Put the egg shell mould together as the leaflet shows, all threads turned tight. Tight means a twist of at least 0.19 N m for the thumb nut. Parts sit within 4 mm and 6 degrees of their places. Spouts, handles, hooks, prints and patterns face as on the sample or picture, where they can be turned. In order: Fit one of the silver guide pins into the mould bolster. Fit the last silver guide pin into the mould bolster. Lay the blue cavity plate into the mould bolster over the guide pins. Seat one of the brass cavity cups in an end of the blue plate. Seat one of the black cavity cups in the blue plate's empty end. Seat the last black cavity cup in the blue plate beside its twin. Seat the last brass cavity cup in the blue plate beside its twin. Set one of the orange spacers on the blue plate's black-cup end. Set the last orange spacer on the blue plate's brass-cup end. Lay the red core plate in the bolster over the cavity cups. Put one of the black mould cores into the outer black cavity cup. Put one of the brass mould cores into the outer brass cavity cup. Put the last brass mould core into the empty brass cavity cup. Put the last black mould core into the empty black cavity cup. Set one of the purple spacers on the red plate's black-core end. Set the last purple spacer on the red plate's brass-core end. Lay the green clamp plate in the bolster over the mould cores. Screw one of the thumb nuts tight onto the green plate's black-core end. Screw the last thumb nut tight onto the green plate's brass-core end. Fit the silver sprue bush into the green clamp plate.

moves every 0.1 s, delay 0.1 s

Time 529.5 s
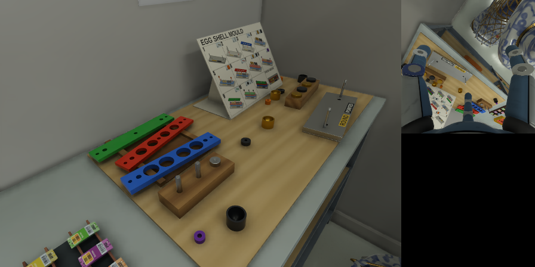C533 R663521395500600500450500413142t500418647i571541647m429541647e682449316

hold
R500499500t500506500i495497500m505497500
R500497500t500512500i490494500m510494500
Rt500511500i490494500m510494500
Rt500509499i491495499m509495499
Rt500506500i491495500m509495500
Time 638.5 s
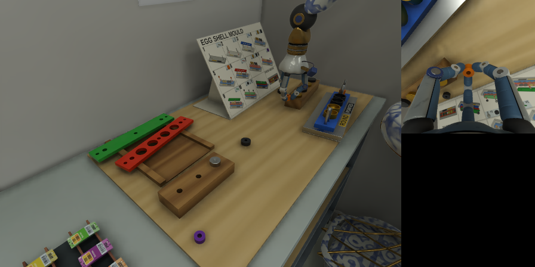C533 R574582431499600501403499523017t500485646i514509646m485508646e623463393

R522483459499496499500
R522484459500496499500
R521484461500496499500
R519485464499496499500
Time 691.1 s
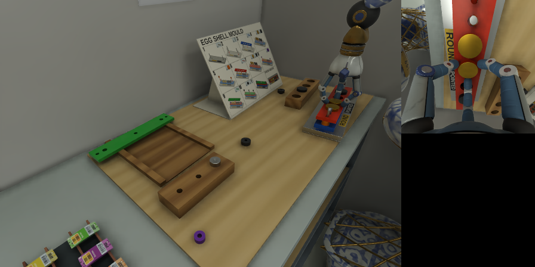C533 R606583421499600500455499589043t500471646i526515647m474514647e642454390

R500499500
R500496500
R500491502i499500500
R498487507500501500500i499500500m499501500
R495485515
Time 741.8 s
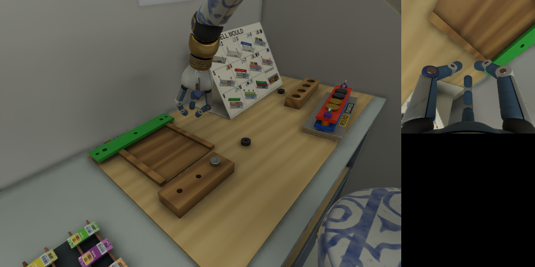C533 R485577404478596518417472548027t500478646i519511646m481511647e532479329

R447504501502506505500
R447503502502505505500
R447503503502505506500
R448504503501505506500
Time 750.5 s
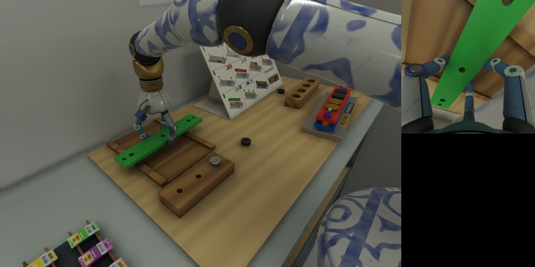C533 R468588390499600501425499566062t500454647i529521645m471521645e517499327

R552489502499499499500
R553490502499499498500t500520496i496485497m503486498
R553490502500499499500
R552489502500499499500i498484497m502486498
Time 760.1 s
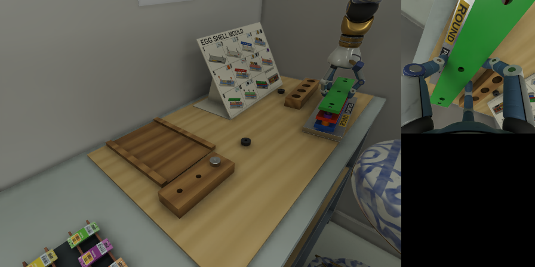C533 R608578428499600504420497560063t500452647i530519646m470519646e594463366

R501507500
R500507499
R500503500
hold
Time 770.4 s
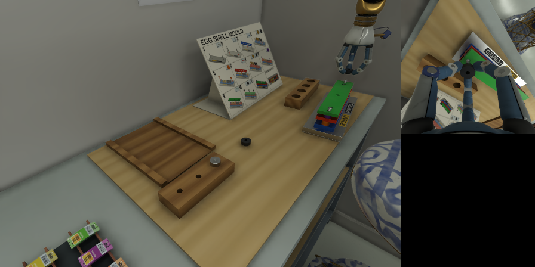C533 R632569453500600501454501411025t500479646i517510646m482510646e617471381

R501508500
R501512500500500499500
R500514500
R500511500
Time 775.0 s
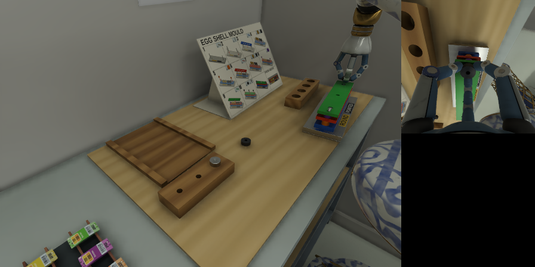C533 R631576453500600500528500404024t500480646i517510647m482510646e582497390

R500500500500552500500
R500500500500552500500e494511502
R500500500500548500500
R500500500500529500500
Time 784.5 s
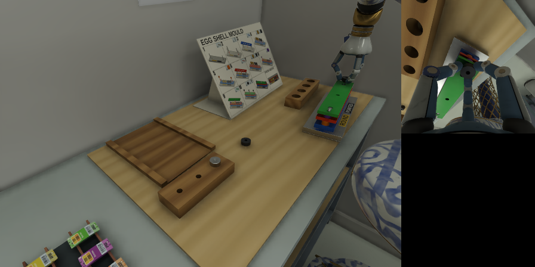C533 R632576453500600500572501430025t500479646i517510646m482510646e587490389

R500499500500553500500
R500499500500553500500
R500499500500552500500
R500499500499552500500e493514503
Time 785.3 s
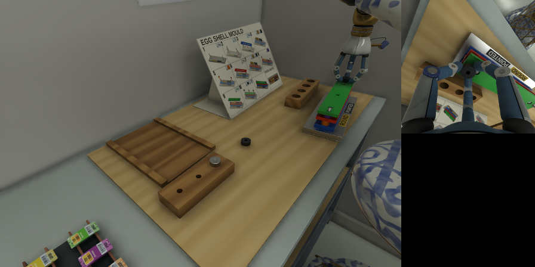C533 R631577453500600500445500416025t500480646i517511646m482510646e581500391

Rt500506498i492496497m507495496
Rt500503499i496498498m504497498
Rt500501500i499500500m500499500
Rt500499500i501500500m499500500
Rt500498500i501501500m499501500
Rt500498499i501501499m498501499
Rt500497500i502501500m498501500
Rt500497500i503501500m497502500
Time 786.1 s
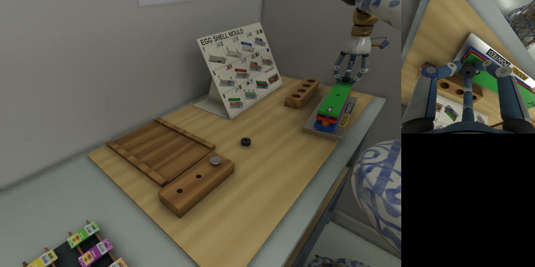C533 R631576453500600500445500416030t500477646i519512647m480512646e581499391

Ri503501500m498501500
hold
Rt500499500
R500500500500488500500
R500500500500467500500
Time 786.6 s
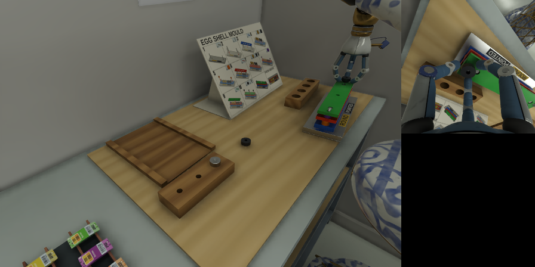C533 R631576453500600500445500416036t500474647i522513647m478513646e581499391

R500500500500452500500
R500499500500448500500e506490498
R500499500500447500500
R500500500500447500500
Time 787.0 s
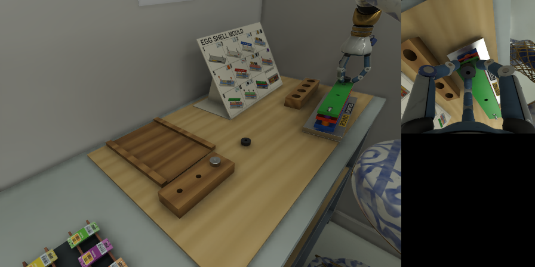C533 R631576453500600500506500400036t500474647i523513647m478513646e583495390

R500500500501447500500
R500500499500447500500e508490498
R500499499500447500500
R500499500500447500500
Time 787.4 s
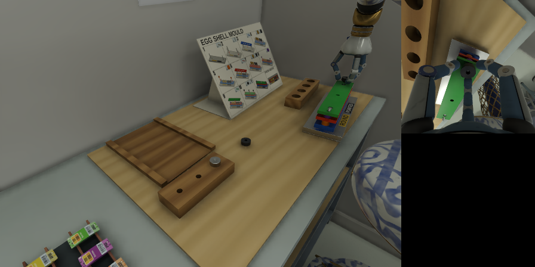C533 R631577453500600500583500445036t500474647i523513647m478513646e588489388

R500500500500447500500
R500500500500447500500e510491498
R500499500500448500500
R500499500500447500500
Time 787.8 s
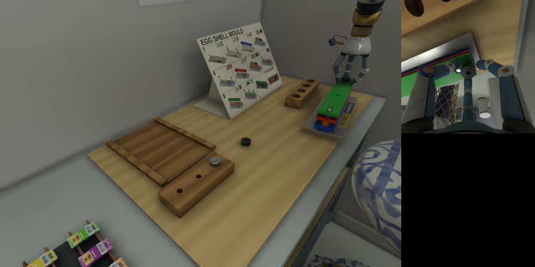C533 R631577453500600500597500523036t500474647i523513647m478513646e593484387

R501499500500447500500
R500500500500447500500
R500500500500447500500e512493499
R500499500500447500500
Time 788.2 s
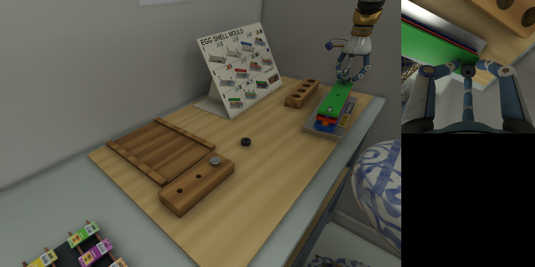C533 R631576453500600501559499581036t500474647i523513647m478513646e598481386

R500500500499448500500
R500500500500447500500
R500500500500447500500
R500499499500448500500e512495498
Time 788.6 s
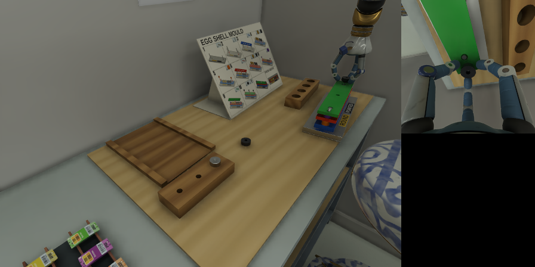C533 R632576453500600501481499598036t500474647i523513647m478513646e604478385

R500499500500448500500
R500500500500447500500
R500500500500447500500
R500500500500447500500
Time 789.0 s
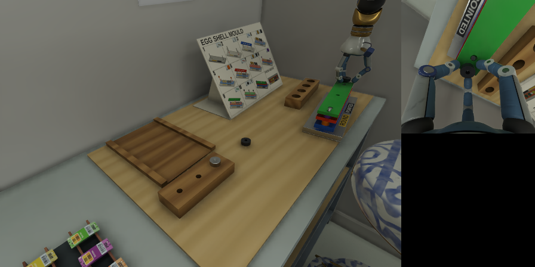C533 R632576453500600501411500545036t500474647i523513647m478513646e612475384

R500500500500447500500
R500499500500447500500
R500499500500447500500e511498499
R500500500500448500500
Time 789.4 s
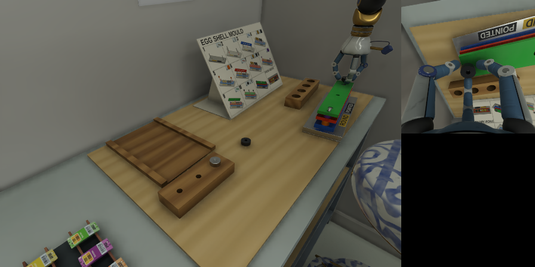C533 R632576453500600501403500475036t500474647i523513647m478513646e617474383

R500500499500447500500
R500500499500447500500
R500500500500460500500
R500500500500481500500e510500499
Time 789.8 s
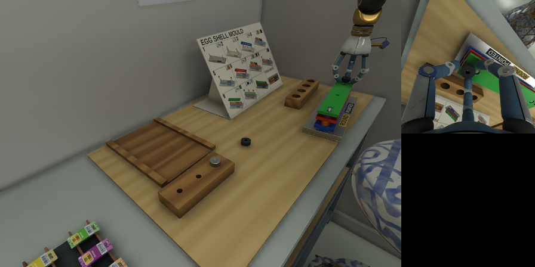C533 R632576453500600500452500412036t500474647i523513647m478513646e622473383

hold
Re506500499
hold
hold
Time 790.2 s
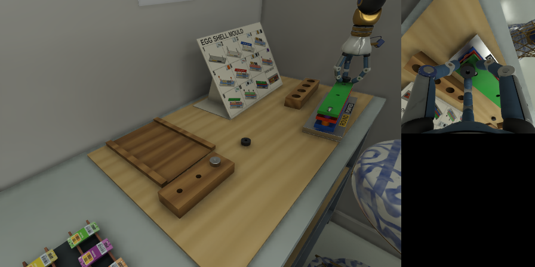C533 R632576453500600500468501405036t500474647i523513647m478513646e626473382

Re505500500
hold
hold
hold
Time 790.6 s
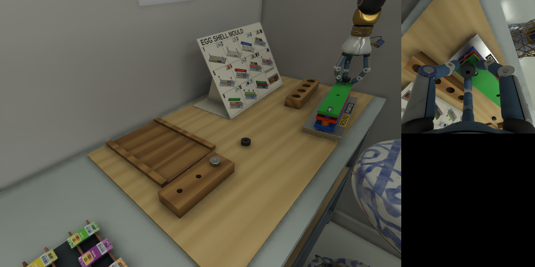C533 R632576453500600500467501405036t500474647i523513647m478513646e627473382

Rt500503500i498499500m502499500
Rt500505500i496497500m504498500
Rt500505500
Rt500505500i496497500m504498500
Rt500501500i495498500m504498500
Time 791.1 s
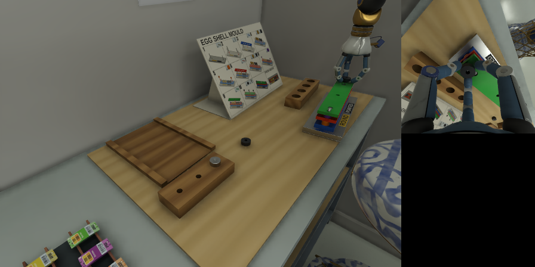C533 R632576453500600500467500405029t500478647i520511647m480511646e627473382

Rt500502499i499500499m501500500
Rt500505498i495497498m504497498
Rt500509496i491495495m508495495
R500500500500504500500t500510496i489494495m511494495
R500499500500522500500m510494495
R500499500500542500500
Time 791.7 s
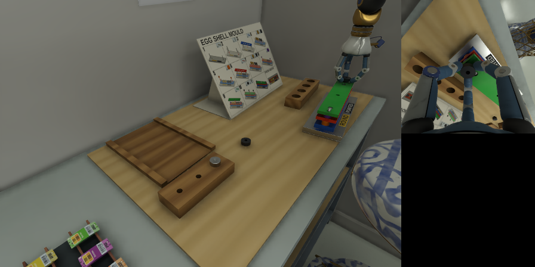C533 R632576453500600500465500406025t500479646i518510646m482510646e627473382

R499499500500552500500
R499499500500553500500
R500499500500553500500
R500499500500553500500
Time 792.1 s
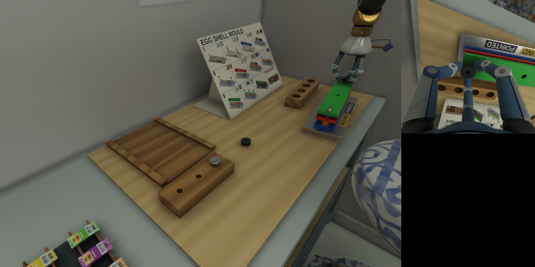C533 R632576453500600500412500453025t500479646i518510646m482510646e622473383

R500500500500553500500
R500500500500553500500
R500499500500553500500
R500499500500553500500
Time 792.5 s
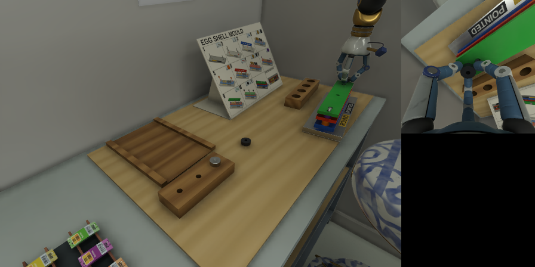C533 R632577453500600501409500542025t500480646i518510646m482511646e615474384

R500499500500553500500e483505502
R500499500500553500500
R500499500500552500500
R500500500500552500500
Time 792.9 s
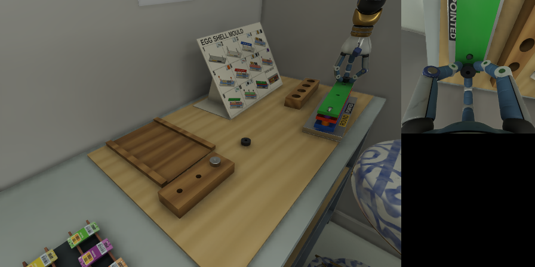C533 R632577453500600501459499591025t500480646i518510646m482510646e609476384

R500499500500553500500
R500499500500553500500
R500500500500553500500
R500499500500553500500
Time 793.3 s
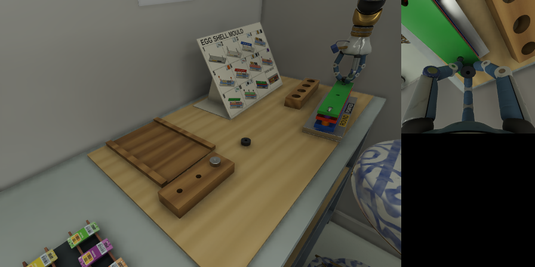C533 R632577453500600500547500588025t500480646i518510646m482511646e602479386

R500499500500553500500
R500499500500553500500e484509503
R500499500500553500500
R500499500500553500500
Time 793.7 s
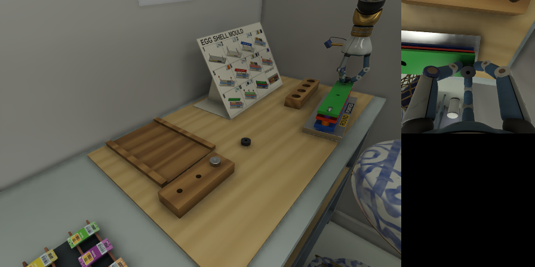C533 R632577453500600500593500536025t500480646i518510646m482511646e597481387

R500499500500553500500
R500499499500553500500
R500499500500552500500
R500500500500553500500i490493495m509493496e486513503
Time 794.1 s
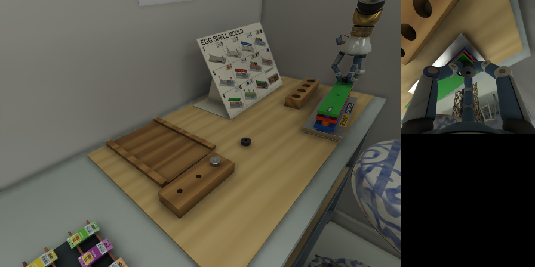C533 R631577453499600500585501447025t500480646i518510646m482511646e591486388

R500499500500553500500
R500499500499553500500
R500500500499552500500
R500499500500553499500
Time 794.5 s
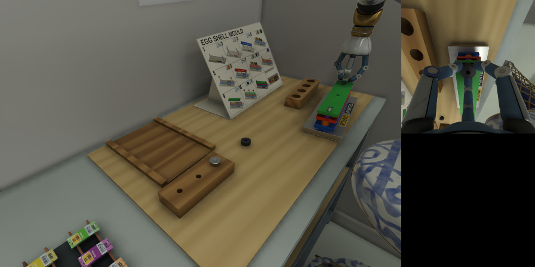C533 R631577453499600500520500402025t500480646i518510646m482511646e586492389

R500499500500553499500e489513502
R500499500500549500500
R500499500500531500500
hold
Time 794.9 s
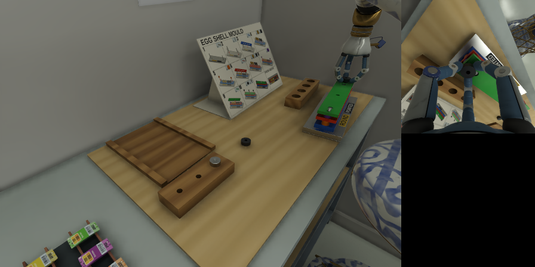C533 R631577453500600500449500414025t500480646i518510646m482510646e582496390

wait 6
Rt500504499i494497498m505496498
Rt500499500i499500500m501500500
Ri501500500m499500500
R501499500t500499500i501501500m499501500
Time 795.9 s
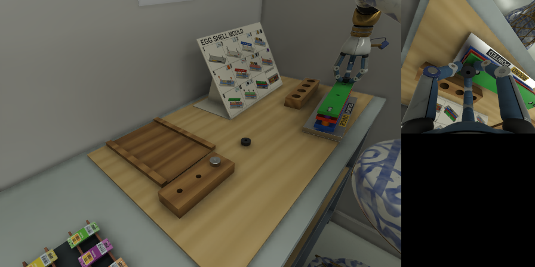C533 R631577453500600500445500416027t500478647i519510647m482511647e583496390

Rt500498499i502501499m498501499
Rt500497500i502501500m498501500
Rt500497500i503501500m497501500
Rt500498500i503501500m498501500
Ri502501500
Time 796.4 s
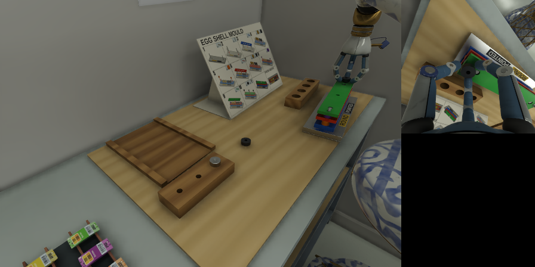C533 R632576453500600500445500416033t500475647i521512647m479512647e583496390

Rt500499500i501501500
R500500500500488500500m499500500
R500500500500466500500
R500499500500451500500e507491498
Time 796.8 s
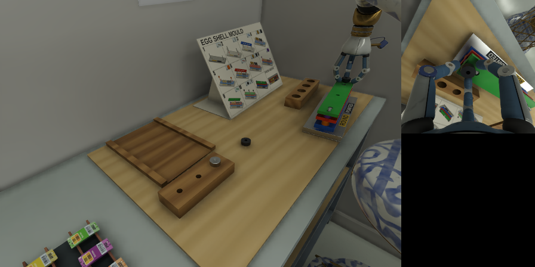C533 R632577453500600500459500409036t500474646i523513647m477513647e583496390

R500499500500447500500
R499500500500446500500
R500500500500447500500
R500500500500446500500
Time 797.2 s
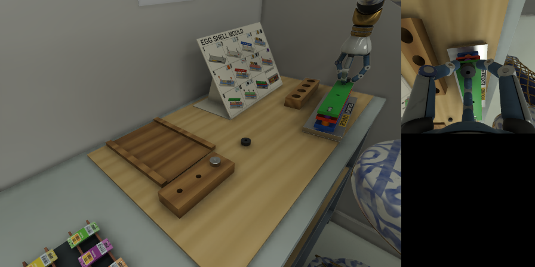C533 R632577453500600500538500407036t500474646i523513647m477513647e587491389

R500499500500446500500e509490498
R500499500500447500500
R500500500500447501500
R500499500500446501500
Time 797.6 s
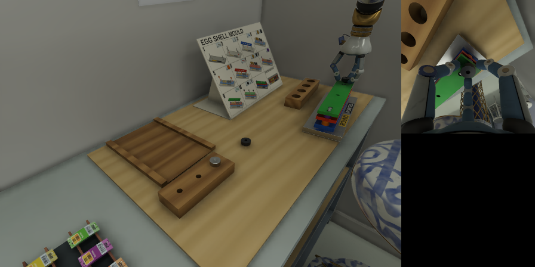C533 R632577453500600500597500475036t500474646i523513647m477513647e593485388

R500499500500446500500
R500500499500447500500
R500500500500447500500e511493498
R500500500500446500500
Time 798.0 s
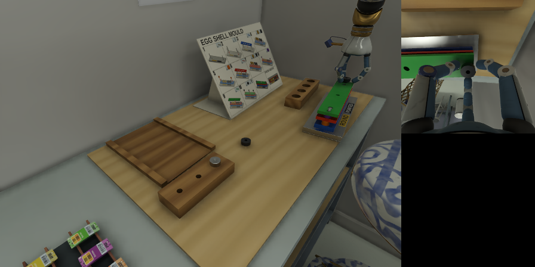C533 R632576453500600500589500545036t500474646i523513647m477513647e598481387

R500499500500446500500
R500499500500447501500
R500500500500447501500
R500500500500446500500
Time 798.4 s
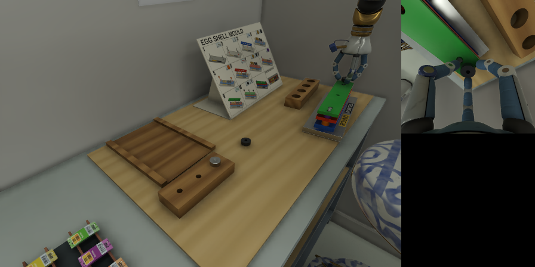C533 R632576453500600500517500599036t500474646i523513647m477513647e605477385

R500499500500447500500
R500500500500447500500e511496498
R500500500500447500500
R500499500500447500500
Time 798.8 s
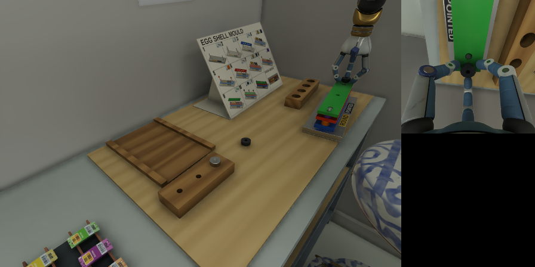C533 R631576453500600500439500579036t500474646i523513647m477513647e611475384

R501499500500446500500
R500500500500446500500
R499500500500447500500
R500500500500447500500
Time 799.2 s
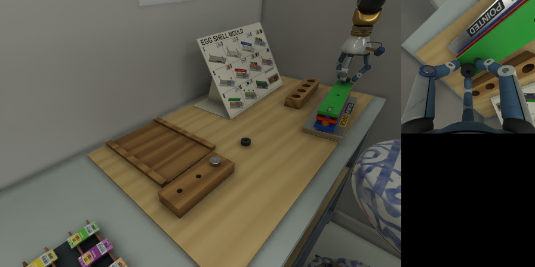C533 R632576453500600500402500519036t500474646i523513647m477513647e616474384

R500500500500446500500
R500500500500447500500
R500500499500447500500e511499498
R500500499500447501500
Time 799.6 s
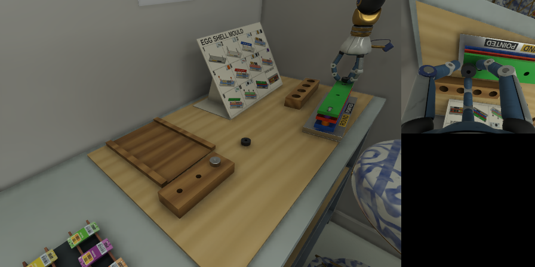C533 R632576453501600500419501441036t500474646i523513647m477513647e623474383

R500500500500446501500
R500499500500458500500
R499499500500481500500e510500499
hold
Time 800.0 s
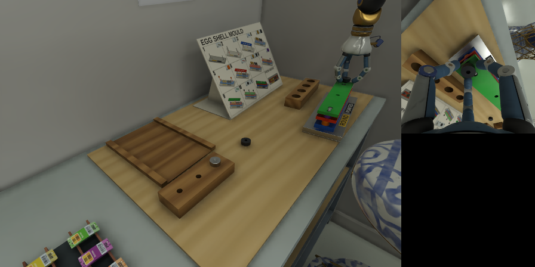C533 R632576453500600500476500403036t500474646i523513647m477513647e629474382

R501500500
Re506501499
hold
hold
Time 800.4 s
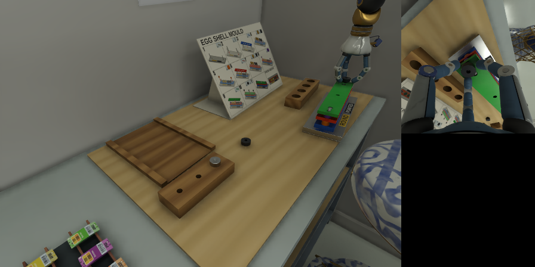C533 R632576453500600500475500403036t500474646i523513647m477513647e631474382

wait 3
R500500500t500505500i495498500m504498500
hold
Rt500505500i495498500m504498500
Rt500505500i495497500m504498500
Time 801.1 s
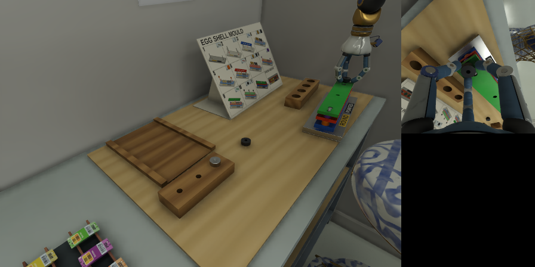C533 R632576453500600500475500403029t500478647i520511647m480511647e631474382

Rt500499500i500499500m504498500
Rt500502499i496497498m503498499
Rt500506497i492495495m507496496
Rt500508497i491495496m507496496
R500500500500512500500
R500500500500534500500
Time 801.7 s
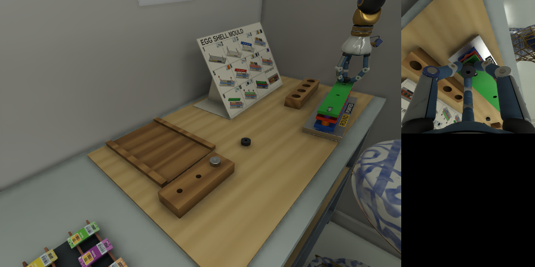C533 R632576453500600500475500403026t500479646i518511647m482510646e631474382

R500500500500548500500t500506498
R500500500500553500500i490495496m507495497
R499500500500554500500t500507497i489495495m508494496
R499500500500554500500t500508496i488494494m509493495
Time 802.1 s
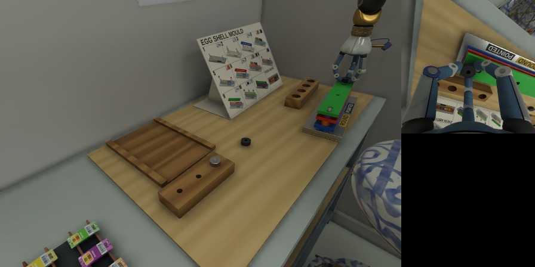C533 R632576453500600501422500438025t500480646i519510647m482511646e626474383

R500500500500553500500
R500499500500553500500i488495495
R500499500499554500500
R500500500499554500500
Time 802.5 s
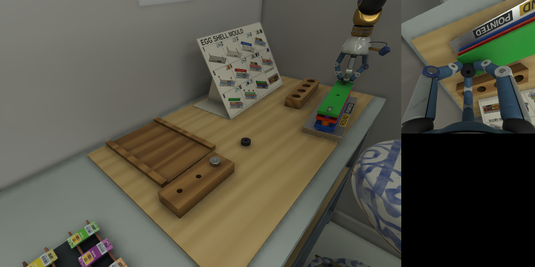C533 R632576453500600501403500526025t500479646i518510646m482510646e619474383

R500500500500553500500
R500499500500553500500
R500499500500553500500
R500500500500554500500
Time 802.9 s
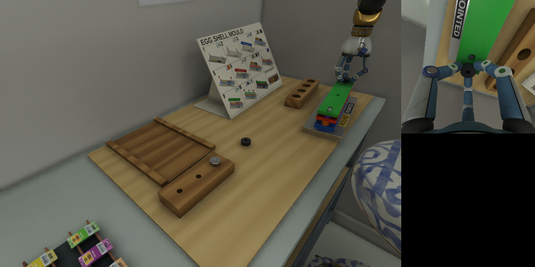C533 R632577453500600500444500583025t500479646i518510646m482510646e614475384

R500500500500554500500
R500500500500554500500
R500500500500553500500
R500500500500553500500
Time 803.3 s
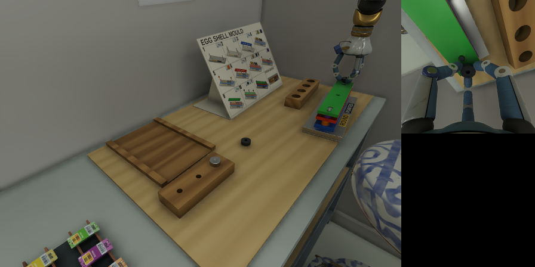C533 R632577453500600501524499597025t500479646i518510646m482510646e608476385

R500500500500554500500
R500500500500554500500
R500500500499553500500
R500500500499553500500
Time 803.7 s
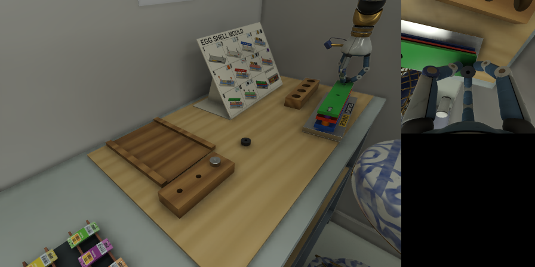C533 R632577453500600501588500548025t500480646i518510646m482510646e602478386

R500500500500554500500
R500500500500554500500
R500500500500554500500e483510502
R500500500500554499500
